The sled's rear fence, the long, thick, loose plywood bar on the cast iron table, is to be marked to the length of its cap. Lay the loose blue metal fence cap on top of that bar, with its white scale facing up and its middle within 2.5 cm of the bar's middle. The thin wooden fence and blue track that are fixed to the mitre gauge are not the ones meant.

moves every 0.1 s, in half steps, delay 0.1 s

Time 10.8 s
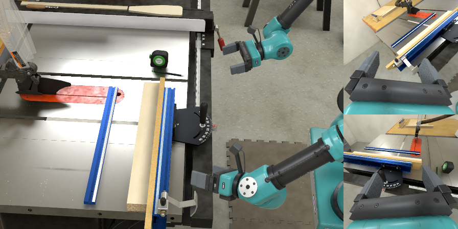C541 R555784657404523482478486596094 L527778509422529555562546564094

hold
R488502506501502498500 L487500498500496500500
R468506516501504496500 L466502495501492498500
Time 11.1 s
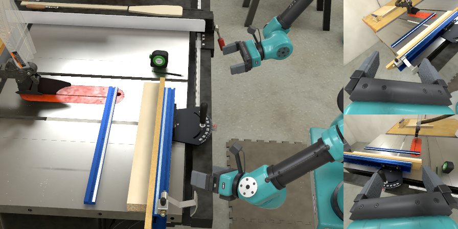C541 R555784657404523482478486597094 L526778509421529555562546564094

R444510528500506493500 L442504491502486497500
R421514539502508491500 L418504489504478495500
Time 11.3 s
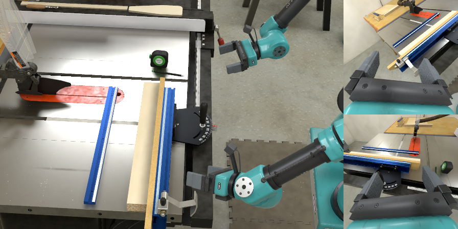C541 R550784659405525484480486597094 L522778508420529552559545567094

R408516544503510490500 L406506490505474494500
R404516546501512488500 L402508492503474492500
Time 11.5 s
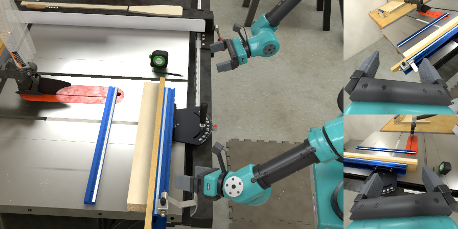C541 R541786664405529487482486597094 L512779507416530545554543572094

R403514543500512487500 L402510494504474491500
R403514540500512487500 L403512500507472490500
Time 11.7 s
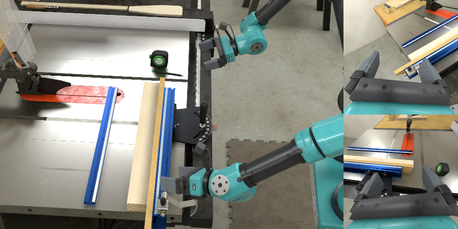C541 R530788669406533491486486598094 L501780506413532538548540578094

R404516536500512487500 L405516504508472489500
R403516533500514487500 L407518508510474487500
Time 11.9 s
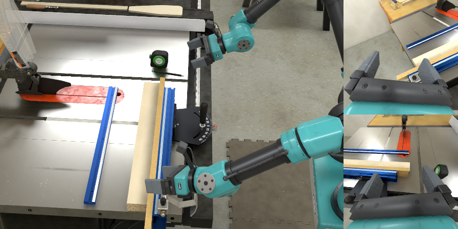C541 R520789673407538495489487599094 L491781507411535530542536584094

R400516530498514486500 L408522516511474486500
R400516528495514486500 L410524523512474484500
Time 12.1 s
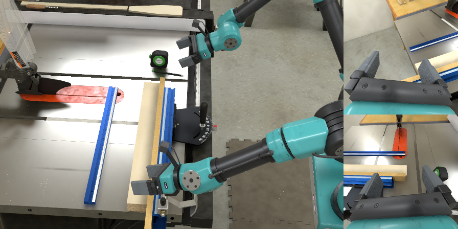C541 R509791677409542499494488599094 L481783508410538522535531588094

R399516522495514486500 L417526531513474482500
R398516516495512486500 L423528537514476481500
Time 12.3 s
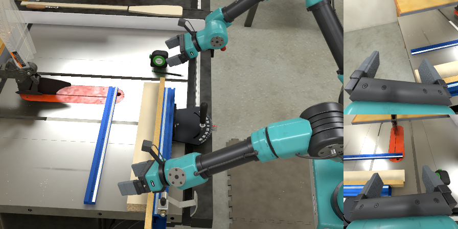C541 R498793679412547503498490600094 L471786511411543516528524593094

R398516509492512487500 L429532545514478478500
R396518502491514486500 L433534553514480478500
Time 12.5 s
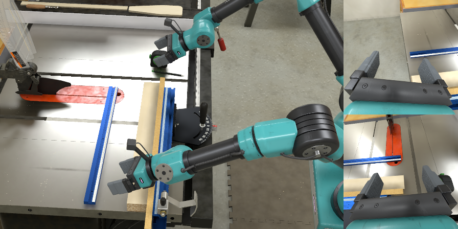C541 R487795681414551505502493600094 L463790515413549510521517596094

R401518496489514484500 L444534558517482478500
R398520486488514483500 L449536569517484478500
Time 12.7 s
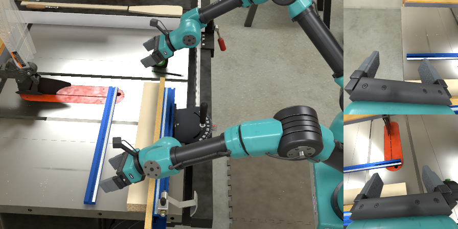C541 R476797680418557507506496600094 L457793521417556507516511598094

R402522474485512484500 L455540574517486478500
R407526464485510484500 L460546570518486476500
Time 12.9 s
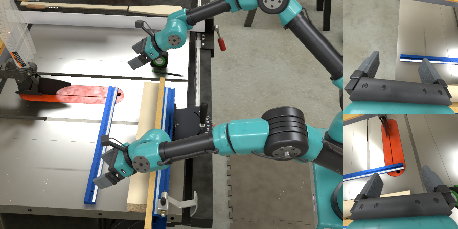C541 R465799679422562508511501599094 L451798529422562506510503599094

R417544468486510482500 L458558556517484478500
R428564479489512484500 L455570531510484483500
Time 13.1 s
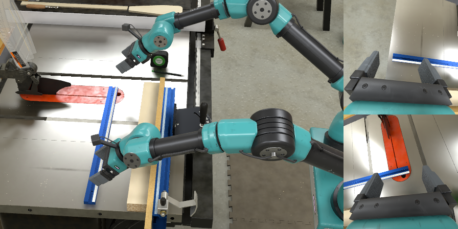C541 R456803675427568507515506599094 L447803536428569506505496600094

R443574493494510488500 L456572515508486486500
R457568498497508490500 L464562505506488489500
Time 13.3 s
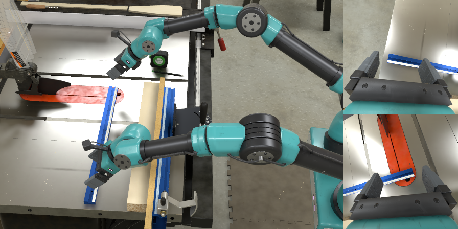C541 R448810673431572507520509598094 L442811539432573505498492600094

R469552502498506493500 L472548501503490492500
R479538502498504496500 L480536500504494495500
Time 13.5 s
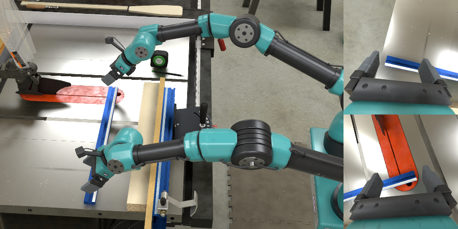C541 R444817673434575508523509597094 L439817539435576503494490599094

R489522502498502499500 L490520500501496498500
R493512500498502499500 L494510498
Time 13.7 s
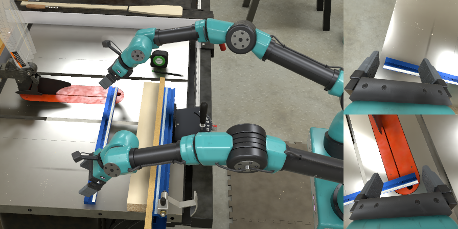C541 R442820673435575509524510597094 L437821539436577503491489599094

hold
R500500500
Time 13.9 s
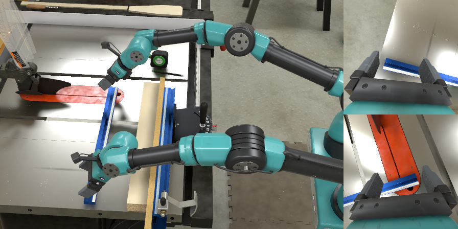C541 R442821673435576509525510596094 L436821539436577502491490599094

hold
hold
R497504500 L499504502
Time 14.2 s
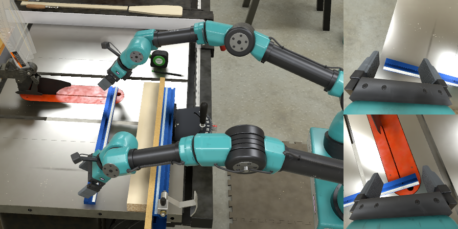C541 R442822673435576509525510596094 L436821539436577502491490599094

R493526500 L492526504
R488550499 L484548505
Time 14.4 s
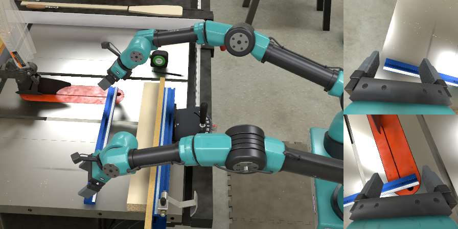C541 R442822673435576509525510596094 L436822539436577502491490599094

R488554499 L488550503
R494540501 L494540501
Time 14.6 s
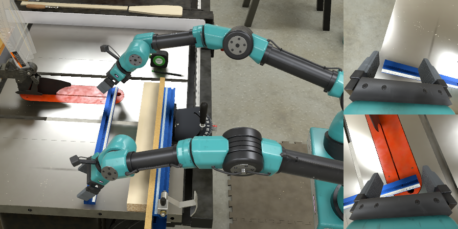C541 R441827673436576509524510596094 L435827540436577502491490599094

R499530502 L498528499
R500522500 L500520500
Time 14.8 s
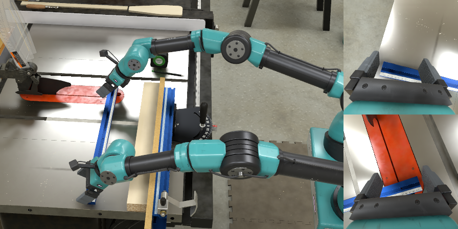C541 R440831673435576509525510596094 L434831540436577502491490599094

R500512497 L500510500
hold
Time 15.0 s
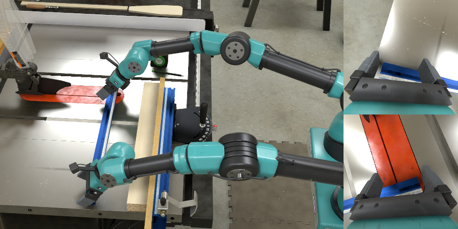C541 R440834673435576509525510596094 L434833540436577502491489599094

hold
hold
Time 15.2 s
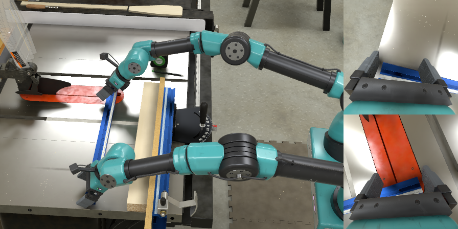C541 R440834673435576509525510596094 L434834540436577502491490599094

R500504490 L500502507
R499504482 L501502516
R500504477 L501500518
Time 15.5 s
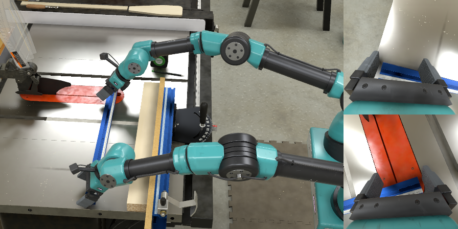C541 R440834673435576509525509596094 L434834540436577502491490599094

R499502482 L501500516
R499496482 L501492516
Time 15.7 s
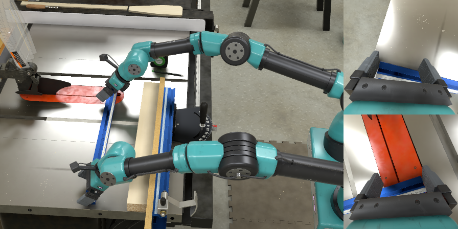C541 R440834672435576509524509597094 L434834542436577502491490599094

R499486484 L501482516503500500500
R499468484 L502468517
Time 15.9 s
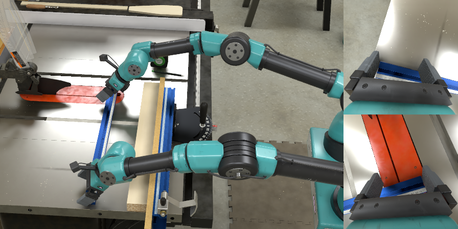C541 R440834671435576510524508597094 L434834541436577501491491599094

R502454484 L505458516
R508452483 L511452516
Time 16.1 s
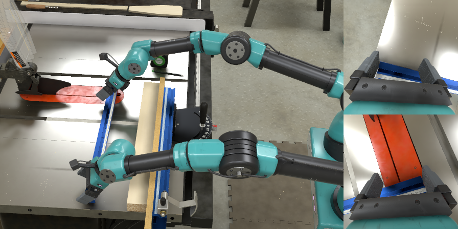C541 R440831671435576510524508597094 L434831542436577501491491599094

R515456484 L516456515
R523466482 L524468515
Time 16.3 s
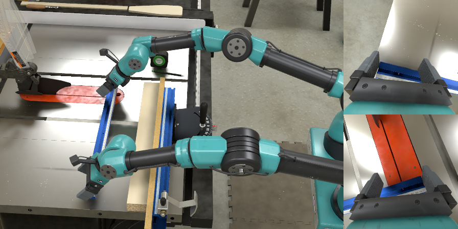C541 R441826671435576510524508597094 L435825542436577501491491599094

R526476482 L528480513
R516488482 L519488514
